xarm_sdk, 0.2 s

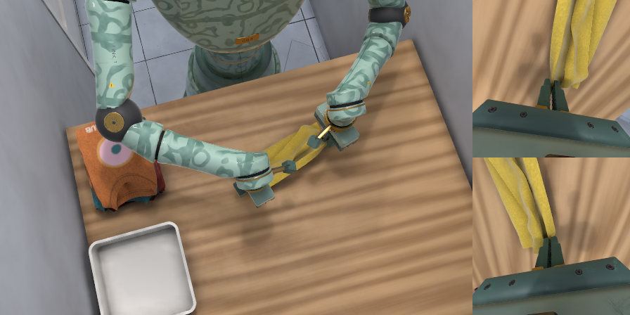R 482 -74 74, 1 4 -100, 97 25 2, 3. L 413 143 71, 10 -3 -99, -96 -27 -9, 6. Base. Camera 703 -166 1302, -24 6 -97, 26 96 -1
right.set_servo_cartesian([482.5, -73.6, 73.8, 178.9, -2.1, 104.6])
right.set_gripper_position(24)
left.set_servo_cartesian([412.5, 143.1, 71.0, -175.0, -3.5, -74.4])
left.set_gripper_position(45)
base.move(0.0, 0.0, 0.0)

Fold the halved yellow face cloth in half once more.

right.set_servo_cartesian([491.3, -85.5, 101.3, 175.2, -1.8, 102.3])
right.set_gripper_position(6)
left.set_servo_cartesian([435.5, 137.8, 98.4, -170.8, -4.1, -77.7])
left.set_gripper_position(54)
base.move(0.1, -0.1, 0.0)
